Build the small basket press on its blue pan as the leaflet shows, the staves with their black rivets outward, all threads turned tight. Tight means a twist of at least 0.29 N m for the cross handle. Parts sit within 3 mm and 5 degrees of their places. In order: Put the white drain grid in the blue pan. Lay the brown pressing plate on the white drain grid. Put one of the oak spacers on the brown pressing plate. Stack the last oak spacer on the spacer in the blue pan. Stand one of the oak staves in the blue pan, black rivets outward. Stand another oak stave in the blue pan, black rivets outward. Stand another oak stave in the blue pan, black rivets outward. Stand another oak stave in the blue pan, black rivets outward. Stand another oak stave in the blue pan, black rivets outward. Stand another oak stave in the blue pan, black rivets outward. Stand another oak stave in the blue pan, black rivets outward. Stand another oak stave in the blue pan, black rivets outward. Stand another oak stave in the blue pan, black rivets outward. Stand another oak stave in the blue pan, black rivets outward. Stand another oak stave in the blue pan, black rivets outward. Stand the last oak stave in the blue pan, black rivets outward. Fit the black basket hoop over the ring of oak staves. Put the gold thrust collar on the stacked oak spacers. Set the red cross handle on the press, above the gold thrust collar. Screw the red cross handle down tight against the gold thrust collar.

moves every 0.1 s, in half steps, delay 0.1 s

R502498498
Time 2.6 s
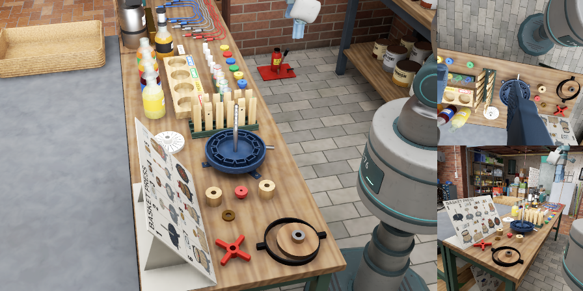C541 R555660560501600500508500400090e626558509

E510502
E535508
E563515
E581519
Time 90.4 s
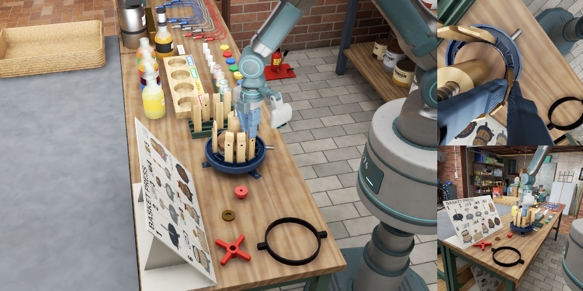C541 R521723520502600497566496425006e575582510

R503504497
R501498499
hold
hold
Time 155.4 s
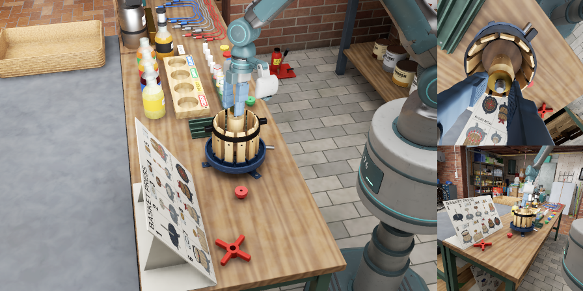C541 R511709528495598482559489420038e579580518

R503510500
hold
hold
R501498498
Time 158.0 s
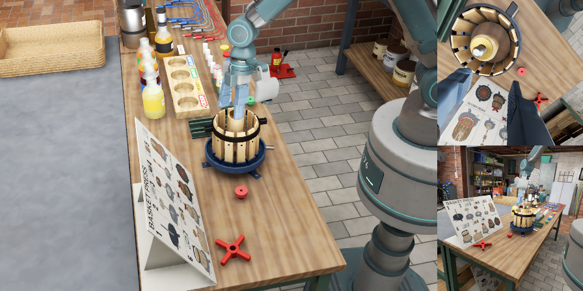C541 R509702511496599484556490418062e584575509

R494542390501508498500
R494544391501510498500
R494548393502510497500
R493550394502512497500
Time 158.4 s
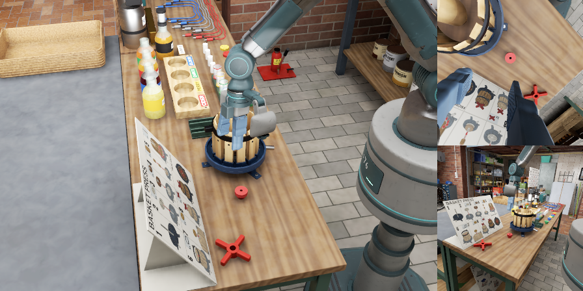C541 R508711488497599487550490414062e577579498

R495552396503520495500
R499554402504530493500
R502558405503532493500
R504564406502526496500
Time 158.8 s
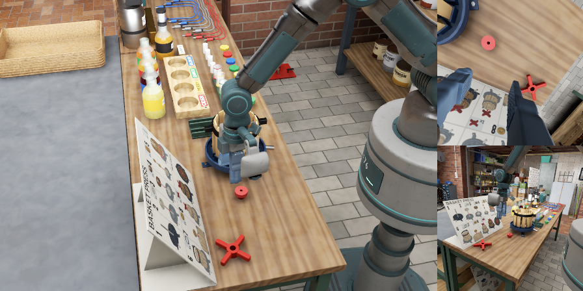C541 R506723467500600491534491407062e570587486

R503568406501516498500
R501566404499508502500
R501566405
R502566405498502501500
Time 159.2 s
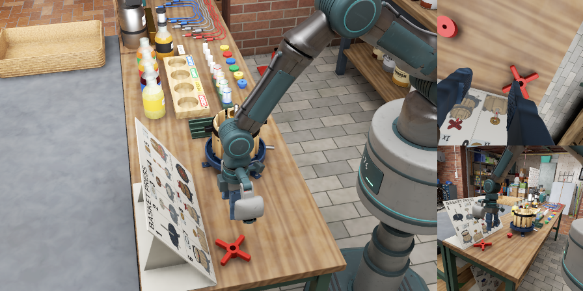C541 R506738447501600492524492403062e564598472

R502562420498504500500
R500552442500508498500
R502532467
R501512488498504500500
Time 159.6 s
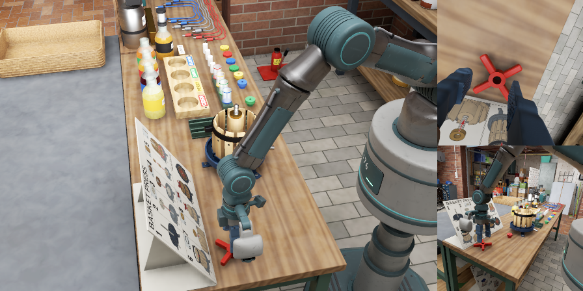C541 R506749432502600493521493402062e560610461

R502498500
hold
hold
hold
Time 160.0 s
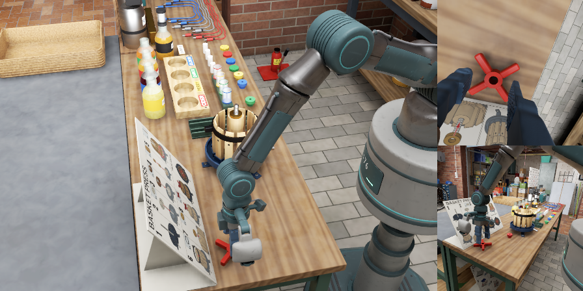C541 R506751431502600492519492402062e559612460

hold
R501496504
hold
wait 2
R502512502
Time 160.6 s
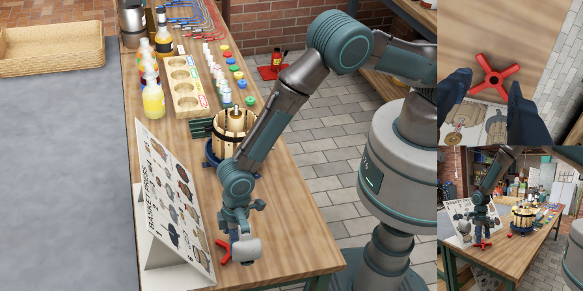C541 R506751431502600492519492402062e559612460

R501528504500498502500
R501538504
R501536504
R501530504
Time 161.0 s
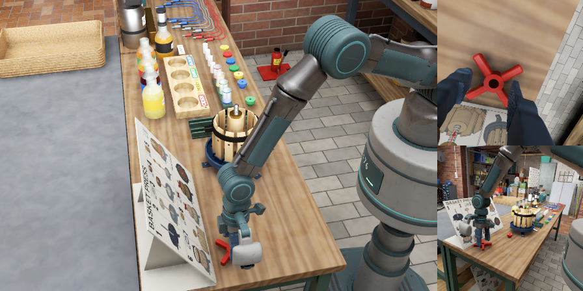C541 R506756431501600492520492402062e557615459

R499520504500500500476
R501510504
hold
hold
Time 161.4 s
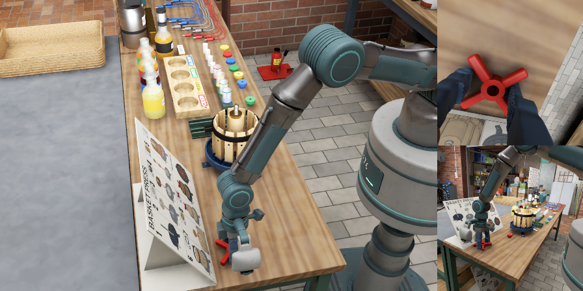C541 R506761432502600492520492402061e556619459

hold
hold
R502492502
R503468507
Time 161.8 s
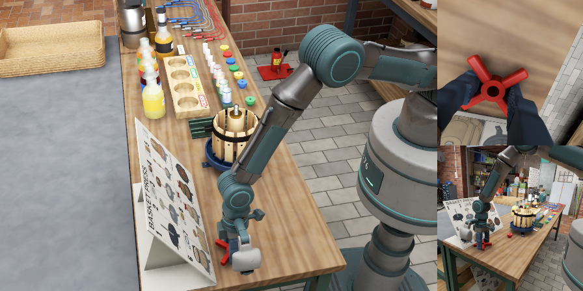C541 R506761432501600493520493402049e556619459

R501436516500502500500
R499410543500506500500
R500402571500508500500
R501406592500510500500
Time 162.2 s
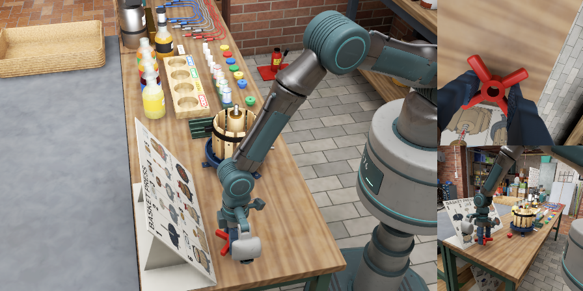C541 R506751435501600492518492402049e559610463

R500414602500512500500
R502420606502516500500
R500420607502518498500
R502416605502520498500
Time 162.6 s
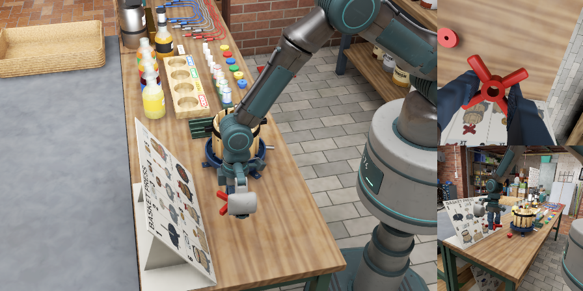C541 R506733455500600491509491401049e564595476

R503414602502524500500
R505412600502528500500
R506412600502530500500
R506420606502528498500
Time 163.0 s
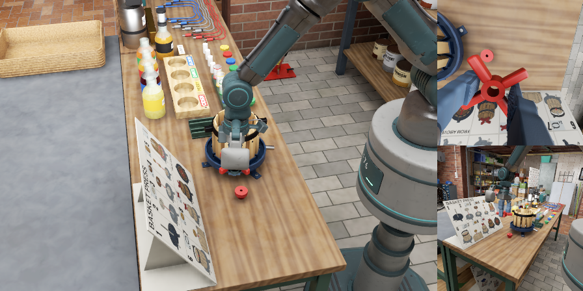C541 R506716476499600491492491401049e573583489

R504430612502526500500
R503446619502524500500
R501458623502520500500
R499472627502516499500
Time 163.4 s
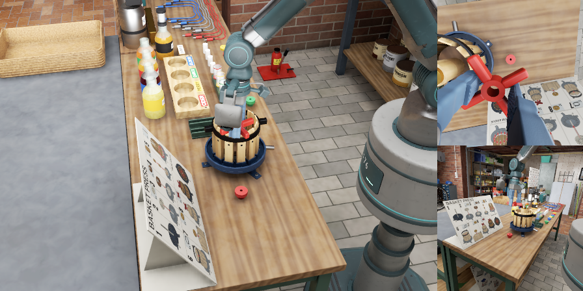C541 R507703499497600492473491404049e581576500

R500482623502512499500
R502496599502508499500
R501504568502506499500
R502504533
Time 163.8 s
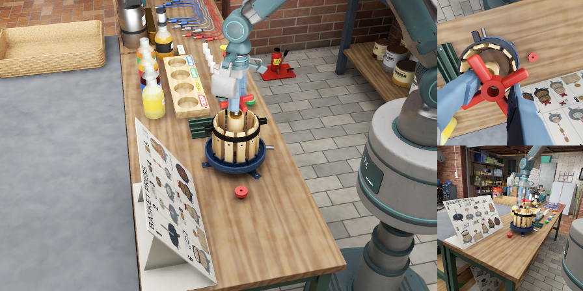C541 R507699521497600492465491407049e583576511

R502500510
R502496499503500501500
hold
R502496499
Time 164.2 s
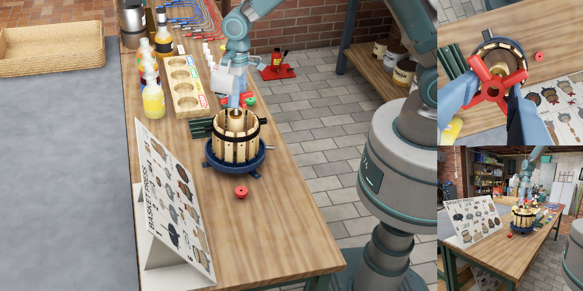C541 R507701528497600492463492407049e582577513

R499502498502500499500
R496510495
R498512494
R501508497502504499500
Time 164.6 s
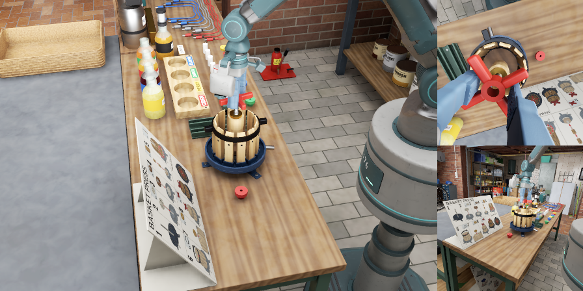C541 R507702528497600493463492407049e581578513

R500502500502518499500
R493500503500534500500
R490500507498552501500
R489498508499564503500
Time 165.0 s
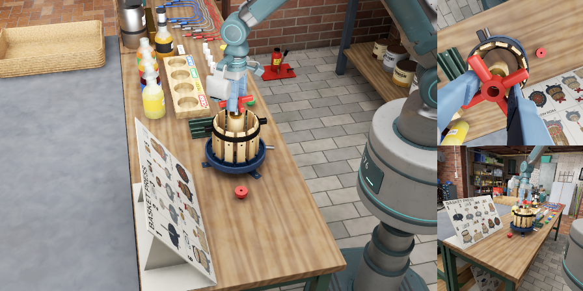C541 R506703528497600495451494413049e580579513

R491498511498568501500
R491496511500566500500
R494496510500556500500
R494494508501544503500
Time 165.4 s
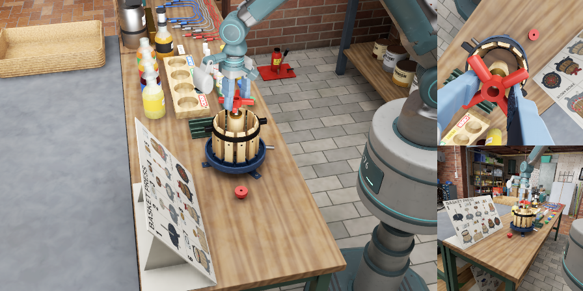C541 R504703530495600497417494444049e579579513

R497494505501524503500
hold
R500494500
hold
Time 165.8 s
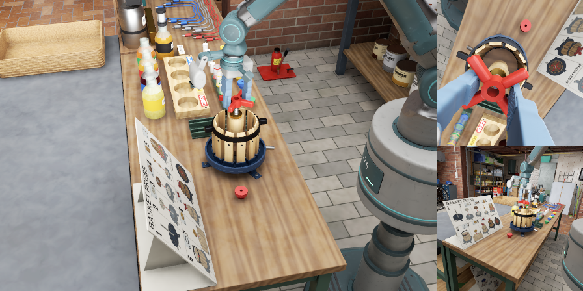C541 R503703531494600498408494462049e579579513

R500492500
R501480498
R501470498502492501500
R506476496502478501500
R510488491500464500500
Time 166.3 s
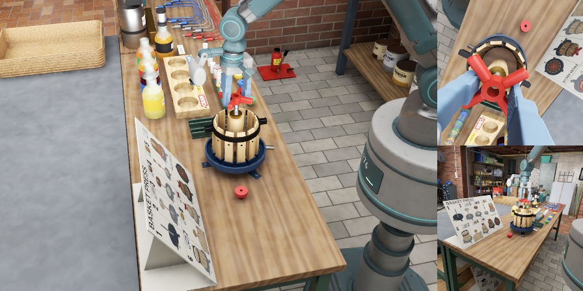C541 R503700531493600498409493458049e580578513

R513496491501448498500
R513498489503438499500
R514500488503436500500
R514498488503438500500
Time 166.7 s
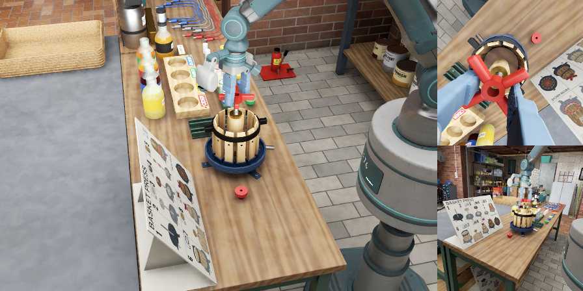C541 R505700529494600497432494427049e582577513

R512496490502446499500
R509496492500458500500
R506496495500478500500
hold
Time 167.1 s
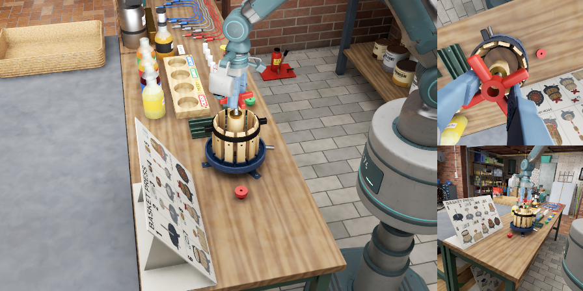C541 R507701527496600495462494408049e582577512

R504496499
R504496499503500501500
hold
hold
hold
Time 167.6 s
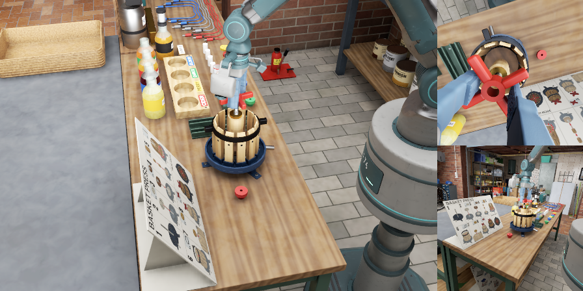C541 R507701527495600496463494407049e582577512

hold
R501494497
R502494495
hold
R503496497500498500500
hold
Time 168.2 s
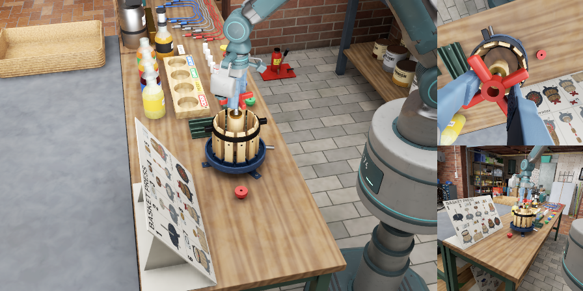C541 R507701527495600496463495407049e582577512

hold
R502504499502502499500
R502510499
R502514499501502497500
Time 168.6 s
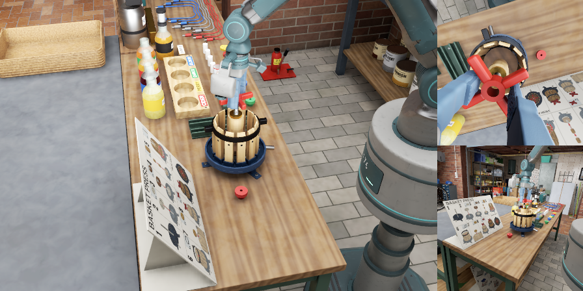C541 R507701527495600496463494407049e582577512

R502510499502504499500
R500504500502518499500
R496498502500534500500
R493498503500552500500
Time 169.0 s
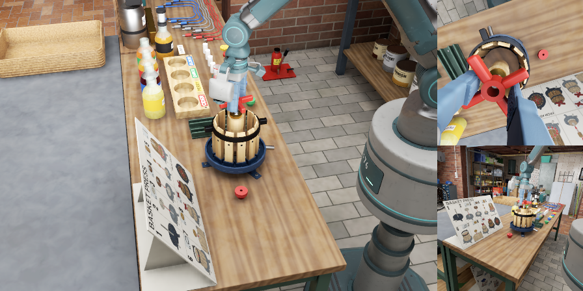C541 R507704527496600497458496410049e580578512

R491496505500562500500
R491496509500566500500
R492494510500566500500
R495492509500556500500
